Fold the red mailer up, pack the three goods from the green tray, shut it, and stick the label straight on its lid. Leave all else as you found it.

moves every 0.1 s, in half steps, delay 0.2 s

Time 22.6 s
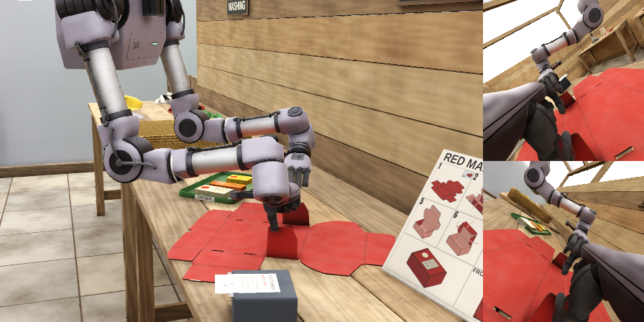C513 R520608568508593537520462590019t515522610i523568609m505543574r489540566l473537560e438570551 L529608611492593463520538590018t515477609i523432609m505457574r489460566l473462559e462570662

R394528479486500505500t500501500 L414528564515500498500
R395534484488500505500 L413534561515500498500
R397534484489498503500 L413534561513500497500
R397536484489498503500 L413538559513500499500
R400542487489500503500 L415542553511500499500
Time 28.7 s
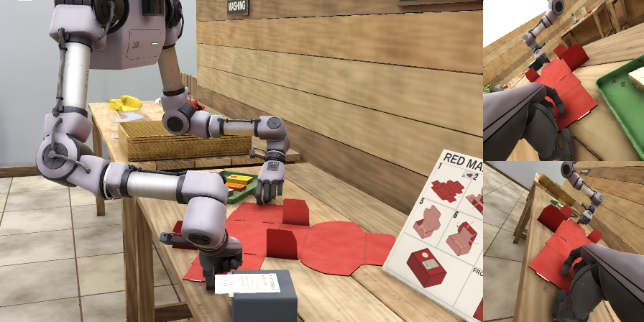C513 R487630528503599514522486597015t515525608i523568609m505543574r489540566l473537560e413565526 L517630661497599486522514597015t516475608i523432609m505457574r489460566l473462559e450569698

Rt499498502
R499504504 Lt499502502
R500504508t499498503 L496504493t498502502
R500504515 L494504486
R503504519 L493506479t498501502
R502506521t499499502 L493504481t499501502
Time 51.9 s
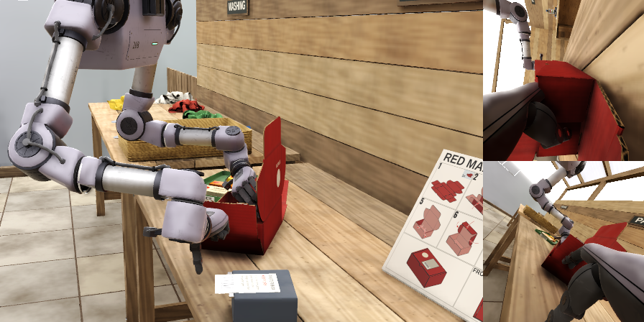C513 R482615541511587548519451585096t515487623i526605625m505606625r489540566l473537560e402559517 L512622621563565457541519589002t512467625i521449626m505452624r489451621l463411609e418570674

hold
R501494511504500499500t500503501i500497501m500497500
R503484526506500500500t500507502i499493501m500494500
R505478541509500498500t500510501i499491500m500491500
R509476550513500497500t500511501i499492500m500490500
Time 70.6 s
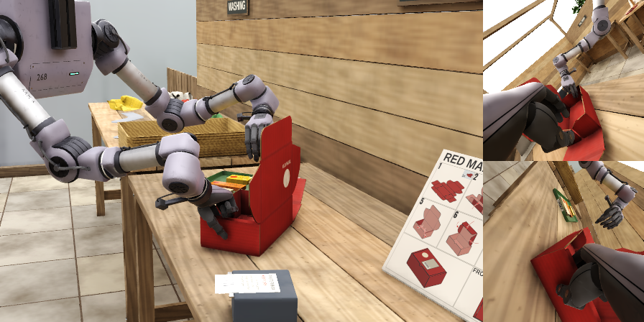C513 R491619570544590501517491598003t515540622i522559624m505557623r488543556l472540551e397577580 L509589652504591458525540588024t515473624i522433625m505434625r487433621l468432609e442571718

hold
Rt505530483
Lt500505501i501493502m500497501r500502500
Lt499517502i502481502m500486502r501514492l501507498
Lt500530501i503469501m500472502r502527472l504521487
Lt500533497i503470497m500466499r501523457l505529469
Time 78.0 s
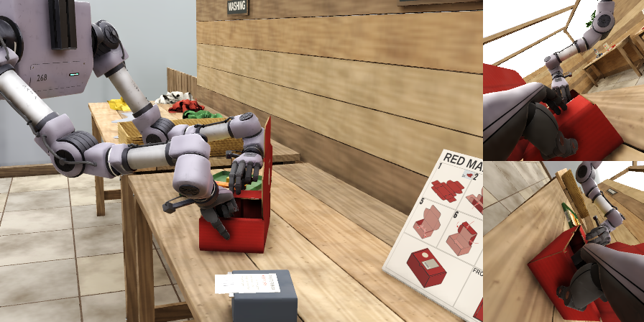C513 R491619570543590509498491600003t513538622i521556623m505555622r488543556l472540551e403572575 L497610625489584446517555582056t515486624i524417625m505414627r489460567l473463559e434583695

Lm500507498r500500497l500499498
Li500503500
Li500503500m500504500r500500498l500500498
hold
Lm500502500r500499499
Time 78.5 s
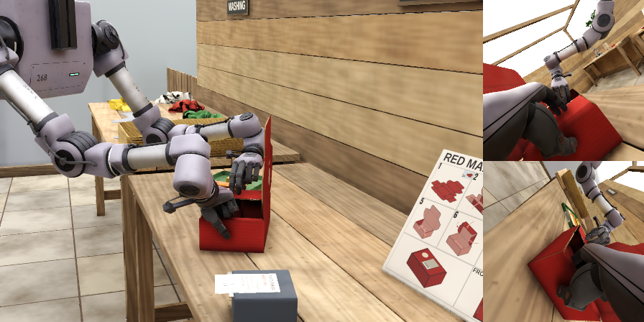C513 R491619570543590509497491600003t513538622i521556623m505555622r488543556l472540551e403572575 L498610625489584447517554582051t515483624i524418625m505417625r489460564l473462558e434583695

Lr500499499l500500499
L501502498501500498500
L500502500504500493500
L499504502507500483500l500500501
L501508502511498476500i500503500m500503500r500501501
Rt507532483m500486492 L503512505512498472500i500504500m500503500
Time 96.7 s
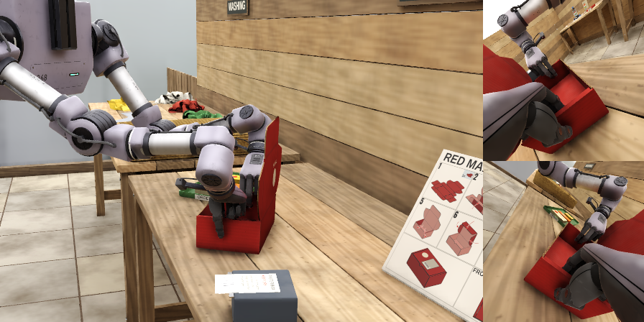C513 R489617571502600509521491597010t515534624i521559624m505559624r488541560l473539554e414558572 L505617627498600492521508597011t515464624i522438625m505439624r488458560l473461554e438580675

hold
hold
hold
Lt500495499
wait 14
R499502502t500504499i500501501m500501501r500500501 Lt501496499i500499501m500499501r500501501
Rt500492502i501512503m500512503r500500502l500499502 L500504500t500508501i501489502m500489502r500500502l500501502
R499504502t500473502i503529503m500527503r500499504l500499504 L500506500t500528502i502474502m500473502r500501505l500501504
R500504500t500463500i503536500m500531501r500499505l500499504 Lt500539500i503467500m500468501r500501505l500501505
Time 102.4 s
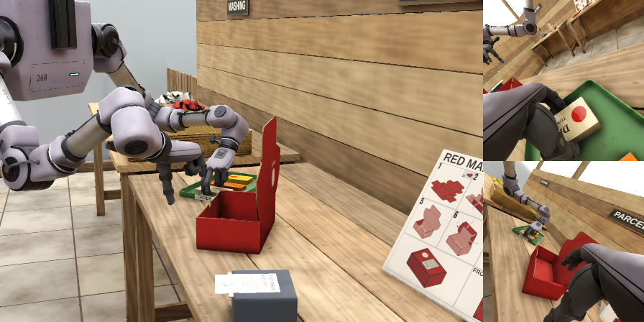C513 R470581545520592533548462579090t515495624i525599626m505599626r489540566l473538560e386574546 L477625684498600497548504587057t515491624i523421625m505419625r489460567l473462560e419574735

Lt500496500i500502500m500501500r500500499
Lt500491500i500504500m500502499r500500498l500500498
Lt500486499i500506499m500504498r500500497
Lr500500497l500500497
Lt501487499i500506499m500506499r500500497
L500498500r500500497l500500498
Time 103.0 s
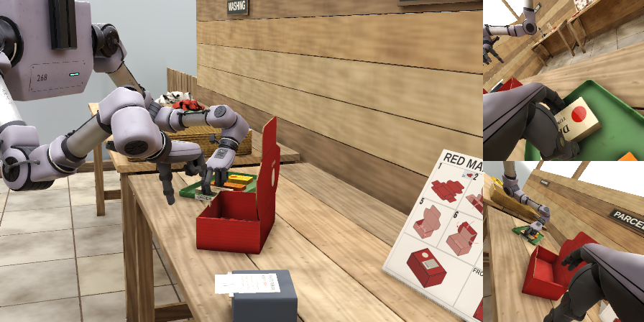C513 R470581545520592533548462579090t515495624i525599626m505599626r489540566l473538560e386574546 L477625684498600497548503587054t515490624i523421625m505421625r489460565l473462558e419574735

L500490500r500500497l500500498
L501478498m500506499r500500497l500500498
L502454494
L506434487498498501500r500499497l500499498
L514420471496492501500
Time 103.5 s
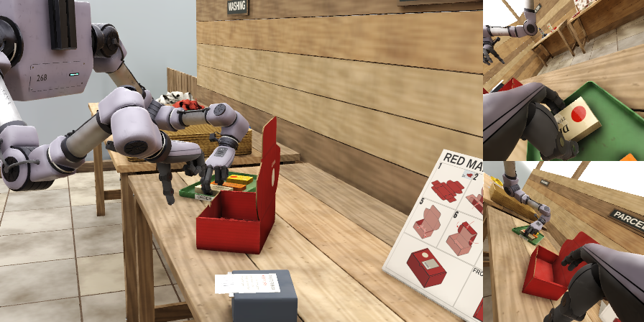C513 R470581545520593533548462579090t515495624i525599626m505599626r489540566l473538560e386574546 L477624684498600497548504587053t515489624i523422625m505421625r489460560l473462555e419573736

L521416448493488502500
R501500498 L528424421490484506500r500499499l500499498
L536438398490480506500
L537458381491480504500
L531476374493484502500r500498499l500499499
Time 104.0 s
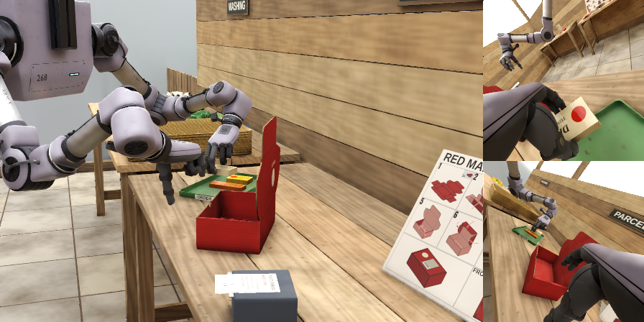C513 R470581545520592533548462579090t515495624i525599626m505599626r489540566l473538560e386574546 L480605675497600493543507590053t515489624i523422625m505422625r488459557l473462553e427570736

L524488368500488500500
L520496367504490499500
L517500364505492497500
L515504363507494498500
L515504363507494498500
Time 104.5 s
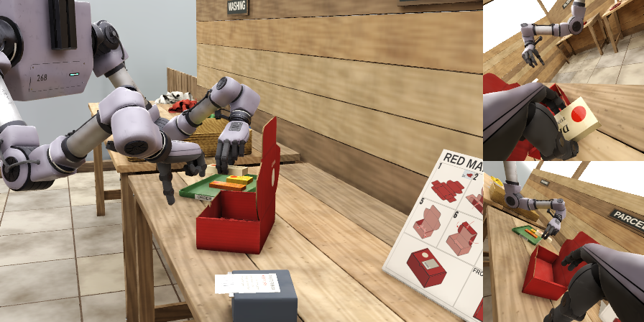C513 R470581545520593532548462579090t515495624i525599626m505599626r489540566l473538560e386574546 L490596638496599488527512596053t515489624i523422625m505422625r488457556l472460551e433584692

L515502361507494496500
L515504371507494496500
L512504387507494496500
L509504422
L506504448503498497500
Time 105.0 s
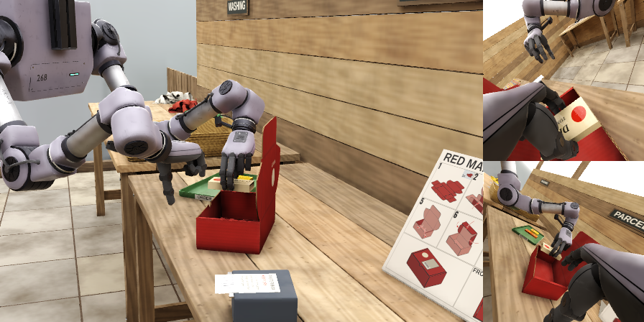C513 R470581545520593532548462579090t515495624i525599626m505599626r489540566l473538560e386574546 L494597601497600494521506598053t515489624i523422625m505422625r488457556l472460551e432575650

L504504478
L502502494
hold
hold
hold
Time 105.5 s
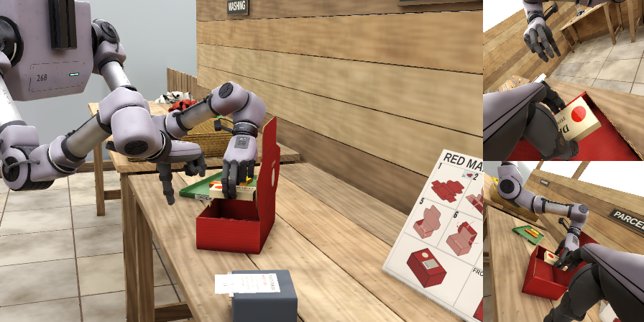C513 R470581545520593532548462579090t515495624i525599626m505599626r489540566l473538560e386574546 L495597588499600497520503598053t515489624i523422625m505422625r488457556l472460551e432569641

hold
L504514499
L509532498
L509554498
L504570499
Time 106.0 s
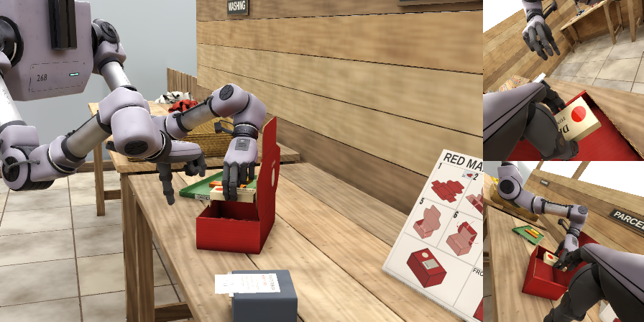C513 R470581545520593533548462579090t515495624i525599626m505599626r489540566l473538560e386574546 L496600588499600497519503598053t515489624i523422625m505422625r488457556l472460551e432570641

L502582501
L502582501
L500566500
L500546500
L500530500
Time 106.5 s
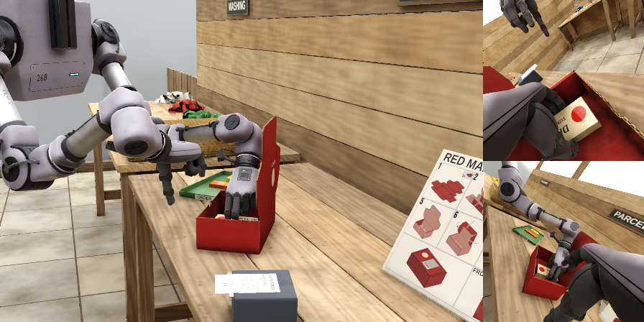C513 R470581545520593532548462579090t515495624i525599626m505599626r489540566l473538560e386574546 L497619588499600497520503598053t515489624i523422625m505422625r488457556l472460551e432571644

L500516500
L500506500
hold
hold
hold
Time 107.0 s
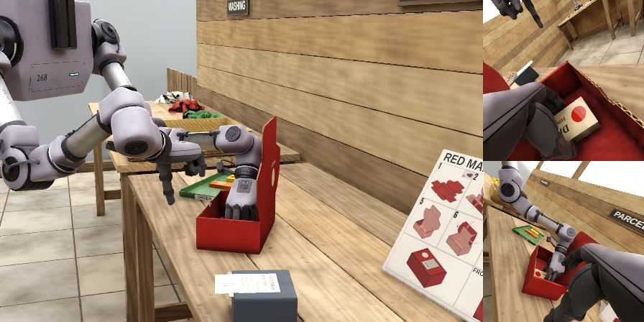C513 R470581545520593533548462579090t515495624i525599626m505599626r489540566l473538560e386574546 L497625588499600497519503598053t515489624i523422625m505422625r488457556l472460551e433572645

L500496500t501494500i500503500m500503500
L500492500t500499500i500501500m500501500
L500482500t500501500i500499500m500499500
L500470500
L501450498t500501500i500499500m500499500
L500434500i500499500m500499500
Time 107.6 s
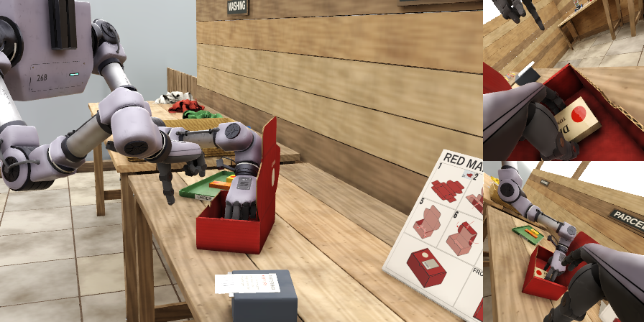C513 R470581545520592533548462579090t515495624i525599626m505599626r489540566l473538560e386574546 L497622588499600497520503598056t515491624i523421625m505420625r488457556l472460551e432572645

L501422511t500504500i501495500m500495500
L503420526t500507500i501491500m500491500r500502504l500501504
L506428554t500505500i501492500m500492500r500503506
L505444580499500502500t500502500r500502507l500501504
L501466608498502501500r500501506l500501504
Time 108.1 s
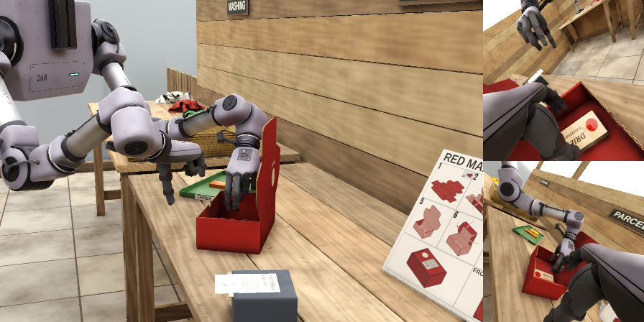C513 R470581545520593533548462579090t515495624i525599626m505599626r489540566l473538560e386574546 L497605591500600496519504598065t515495624i524415625m505415625r488457556l472460552e432571644

L498482628497504503500t500499500l500501504
L493492637495504503500r500501503
L490498636493506502500l500501502
L484502641493506504500r500500501
L482502640491506504500
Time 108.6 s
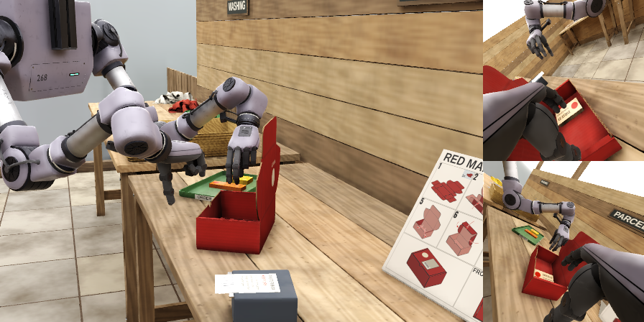C513 R470581545520592533548462579090t515495624i525599626m505599626r489540566l473538560e386574546 L497596623499600493522507597071t515496624i524411625m505411625r489460566l473462559e435580666

L482502642493508504500
L484504641495508505500
L485508637498510501500
L486512635502512501500
L487516631504512499500
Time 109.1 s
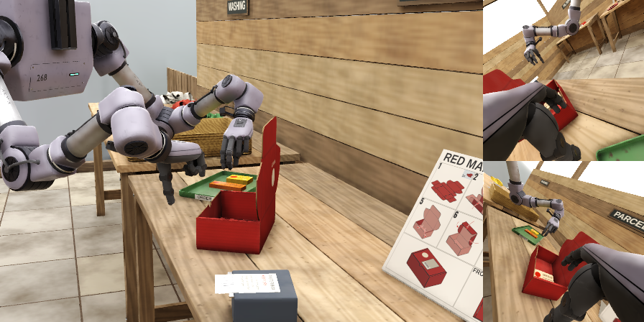C513 R470581545520592533548462579090t515495624i525599626m505599626r489540566l473538560e386574546 L492596660497599488528513595071t515496624i524411625m505411625r489460566l473463559e434577716

L487520629507514498500
L488520621509514496500
L489516607509512496500
L491512578507510498500
L494508550504506499500
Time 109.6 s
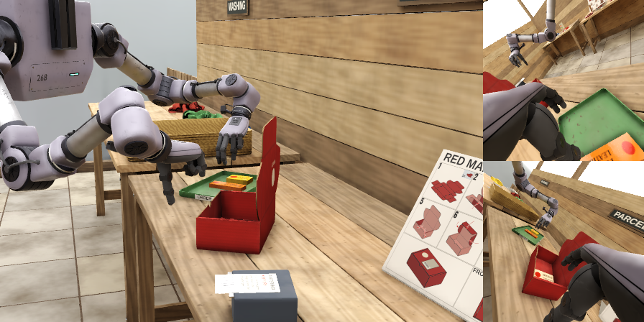C513 R470581545520592533548462579090t515495624i525599626m505599626r489540566l473538560e386574546 L488601695498600494540506591071t515496624i524411625m505411625r489460566l473463559e429553749

L498504524
hold
hold
hold
L500516500t500496500i500505500m500503500
L498532501t500494500i499506500m500505500
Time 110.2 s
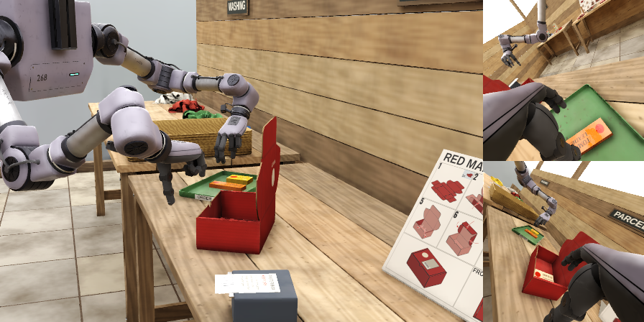C513 R470581545520592533548462579090t515495624i525599626m505599626r489540566l473538560e386574546 L487602704499600496544504590071t515496624i524411625m505411625r489460566l473463559e428543756

L496552501i499506500m500505500
L498564501t500495500i499506500m500505500
L498564501t500495500i499505500m500505500
L498554501t500495500i500505500m500505500
L500546500t500496500i500505500m500505500
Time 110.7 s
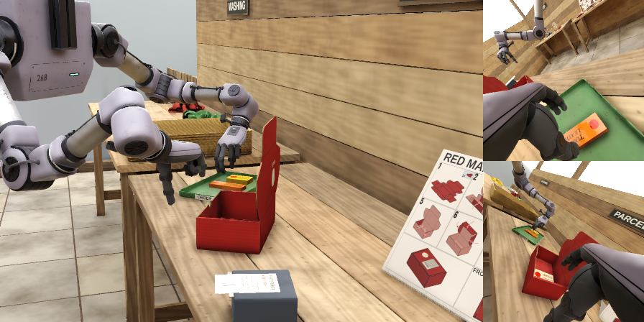C513 R470581545520593533548462579090t515495624i525599626m505599626r489540566l473538560e386574546 L487613705498600496544504590059t515490624i524418625m505416625r489460566l473463559e426553751

L500538500t500496500i500505500m500505500
L500526500t500496500i500504500m500505500
L500516500t500496500i500504500m500505500
Lt500496500i500504500m500505500
Lt500496500i500504500m500505500
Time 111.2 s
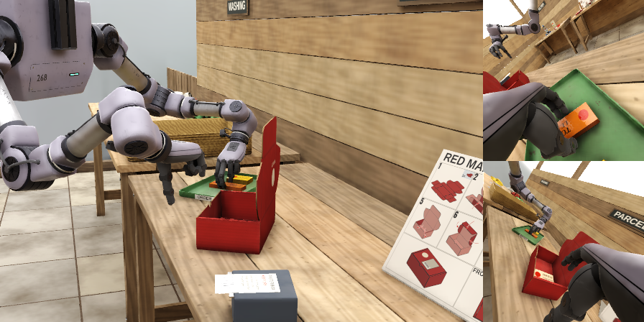C513 R470581545520593532548462579090t515495624i525599626m505599626r489540566l473538560e386574546 L486624705499600496544504590044t515484624i523426625m505424625r489460566l473463559e424562745

Lt500496500i500504500m500505500
Lt500499500i500499500m500501500
Lt500495499i500501500m500502499r500500499
Lt501490498i500503499m500503498r500500497l500500498
Lt501488498i500505499m500505498
Li500505499r500500497l500500497
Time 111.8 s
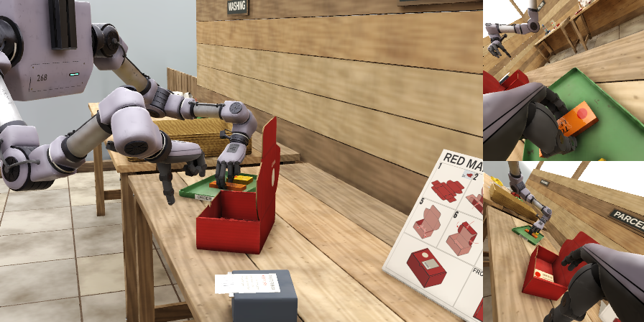C513 R470581545520592533548462579090t515495624i525599626m505599626r489540566l473538560e386574546 L486625705499600497544504590038t515481624i523429625m505429626r489460566l473463559e424563745

Lt500489498i500506499m500506498r500500497
L500490500l500500498
L501476498r500500497l500500498
L502454494t501489498l500500498
L502438484499498502500r500499497l500499498
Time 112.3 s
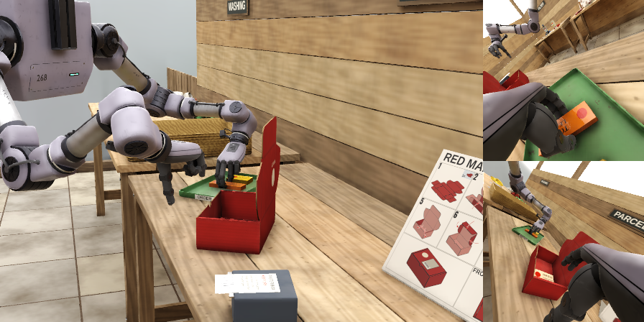C513 R470581545520593532548462579090t515495624i525599626m505599626r489540566l473538560e386574546 L486624705499600497544504590035t515479624i523430625m505429625r489460561l473463556e424562745

L504424462498496501500
L509422438495494503500r500499498l500499498
L510432411493490504500
L512444389491488504500m500506499r500499499l500499498
L514460375491486504500
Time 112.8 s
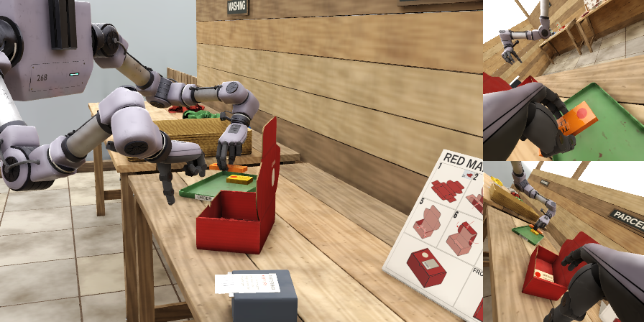C513 R470581545520592533548462579090t515495624i525599626m505599626r489540566l473538560e386574546 L488605694497600495540506591035t515479624i523430625m505430625r488459557l473462553e427555749

L516470367491486504500
L516480365494488500500
L517486364498488499500
L516496365502490499500
L517502364505492497500
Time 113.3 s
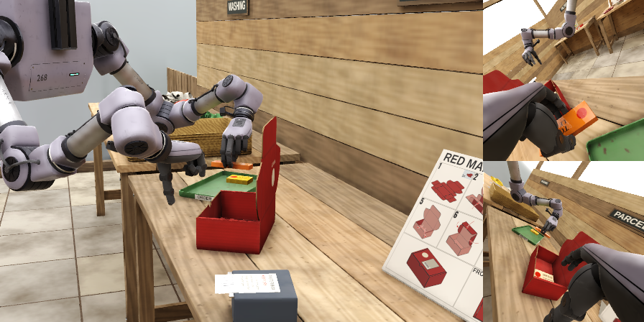C513 R470581545520593532548462579090t515495624i525599626m505599626r489540566l473538560e386574546 L492597659496599487528513595035t515479624i523430625m505430625r488458557l472461551e433574724

L517502362507494498500
L517502364509494498500
L516504374509494496500
L514504390507496496500
L510504420505498497500
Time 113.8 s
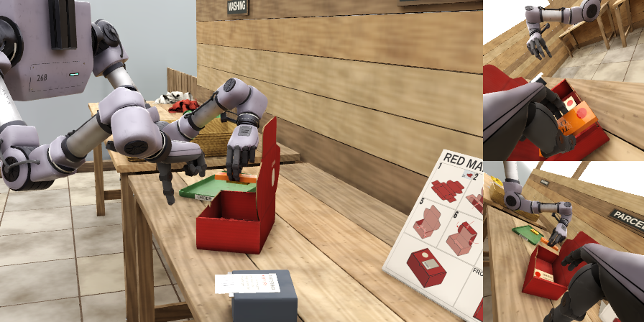C513 R470581545520593532548462579090t515495624i525599626m505599626r489540566l473538560e386574546 L497597622497600493521508597035t515479624i523430625m505430625r488458557l472461551e436581675

L508502448505498497500
L504502476
hold
hold
hold
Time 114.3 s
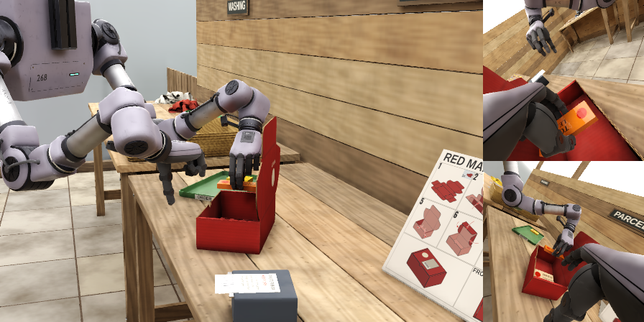C513 R470581545520593532548462579090t515495624i525599626m505599626r489540566l473538560e386574546 L499597606499600497519503598035t515479624i523430625m505430625r488458557l472461551e435575654

hold
hold
L504514499
L509530498
L511552499
L509572498
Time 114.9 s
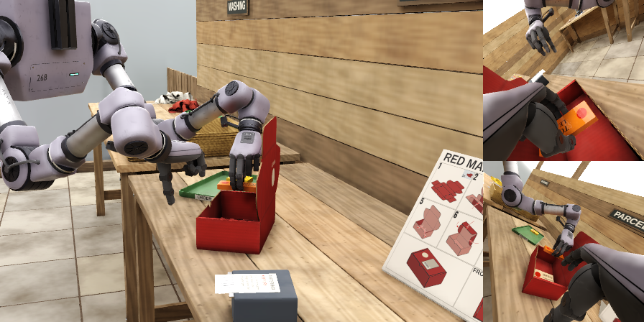C513 R470581545520592533548462579090t515495624i525599626m505599626r489540566l473538560e386574546 L499599606499600497519503598035t515479624i523430625m505430625r488458557l472461551e435575654

L502582499
L500582500
L499566502
L499546502
L500528500t502489498m500506498r500499499l500499500
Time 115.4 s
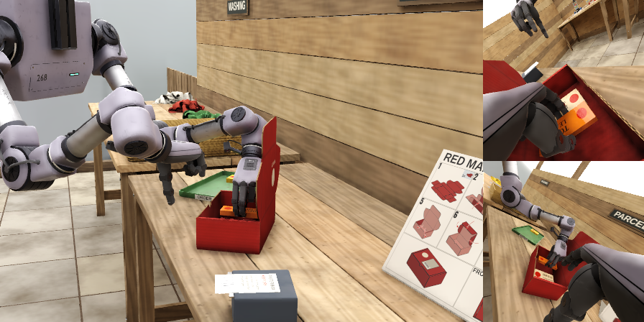C513 R470581545520593532548462579090t515495624i525599626m505599626r489540566l473538560e386574546 L501615606499600497520503598035t515479624i523430625m505430625r488458557l472461551e434577656

L500516500
hold
L500502500
hold
hold
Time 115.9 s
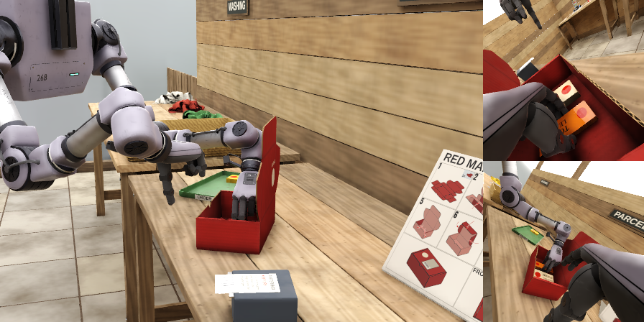C513 R470581545520593533548462579090t515495624i525599626m505599626r489540566l473538560e386574546 L501625606499600497519503598035t516480624i523430625m505430625r488457556l472460551e434578657

L501496498t501492499i500504499m500504499
L500492500t500497500i500501500m500501500
L500484500t500501500i500499500m500499500
L500472500
L500454500i500499500m500499500
L501436498t500501500i500499500m500499500
